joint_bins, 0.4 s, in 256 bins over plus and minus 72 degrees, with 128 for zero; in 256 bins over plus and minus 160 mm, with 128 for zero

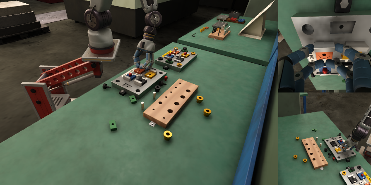R joints 29 22 136 -43 32 46, 552 -252 56, -21 -30 -93, 81 -59 0, 42, tips 19 -29 146, 18 29 147, -18 9 140, -18 -9 140. Torso joints 414. Base. Camera 553 -1070 503, -1 79 -61, 100 3 2

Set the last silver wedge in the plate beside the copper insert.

129 123 121 140 137 110 129 127 117 129 128 138 128 128 148 133 128 108 133 128 128 128 128
